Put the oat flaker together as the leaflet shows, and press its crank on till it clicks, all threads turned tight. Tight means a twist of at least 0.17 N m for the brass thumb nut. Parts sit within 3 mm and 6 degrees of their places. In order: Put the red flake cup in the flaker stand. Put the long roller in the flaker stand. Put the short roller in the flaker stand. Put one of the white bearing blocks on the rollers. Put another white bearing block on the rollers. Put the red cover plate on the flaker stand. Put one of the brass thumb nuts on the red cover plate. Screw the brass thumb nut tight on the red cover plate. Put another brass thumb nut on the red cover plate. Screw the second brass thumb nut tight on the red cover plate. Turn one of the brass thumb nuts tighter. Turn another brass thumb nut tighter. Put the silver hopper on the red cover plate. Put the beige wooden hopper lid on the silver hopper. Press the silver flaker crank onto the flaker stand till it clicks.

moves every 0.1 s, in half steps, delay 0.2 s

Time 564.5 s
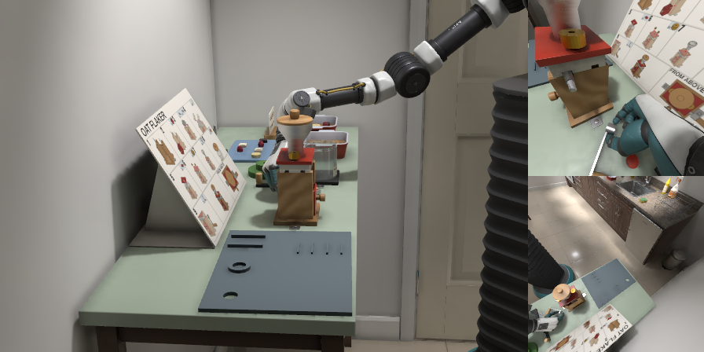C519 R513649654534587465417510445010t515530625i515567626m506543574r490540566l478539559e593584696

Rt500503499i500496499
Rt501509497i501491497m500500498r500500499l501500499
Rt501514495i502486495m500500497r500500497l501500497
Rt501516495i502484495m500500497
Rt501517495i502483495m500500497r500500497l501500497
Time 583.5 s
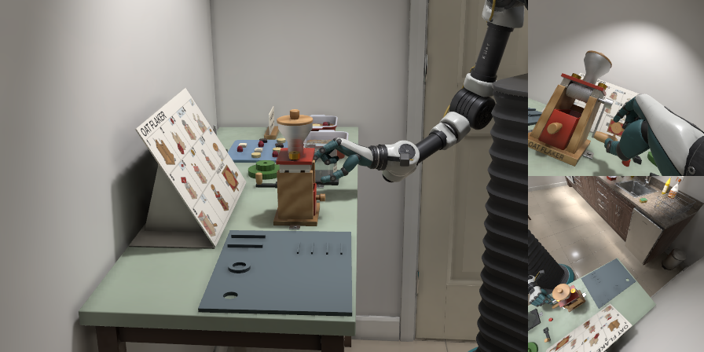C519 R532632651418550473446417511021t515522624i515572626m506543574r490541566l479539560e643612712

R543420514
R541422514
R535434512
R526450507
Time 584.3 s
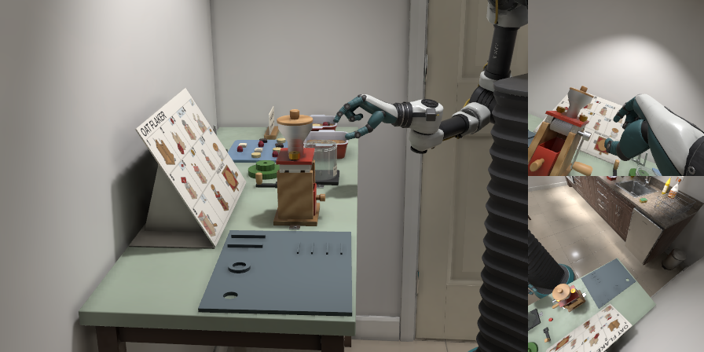C519 R547607656418550472446417511021t515522624i515572626m506543574r490541566l479539560e657612720

hold
hold
R500498497
R498498496
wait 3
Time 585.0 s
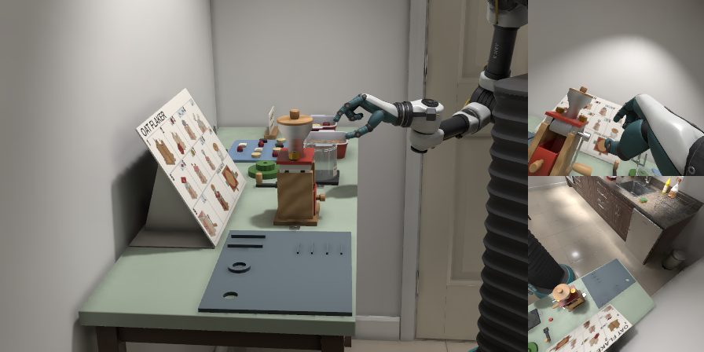C519 R547607656418550473446416511021t515522624i515572626m506543574r490541566l479539560e657612720

R501498498
hold
hold
hold
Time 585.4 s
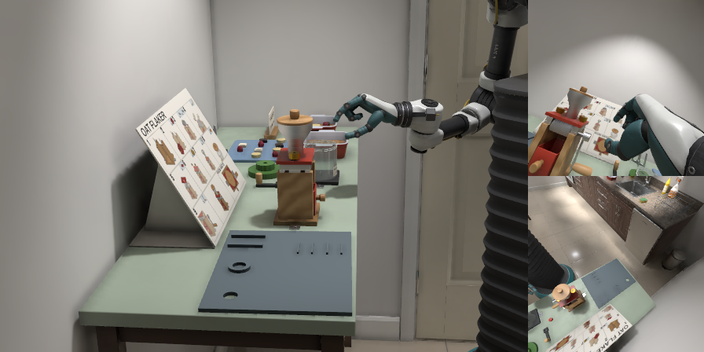C519 R547607656418550472446417511021t515522624i515572626m506543574r490541566l479539560e657612720

hold
hold
hold
hold
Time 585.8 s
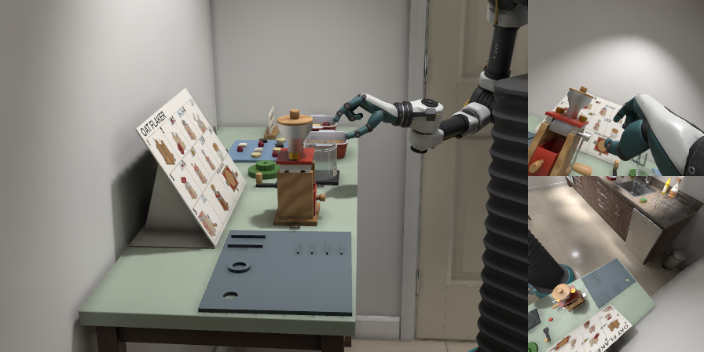C519 R547607656418550472446417511021t515522624i515572626m506543574r490541566l479539560e657612720

done
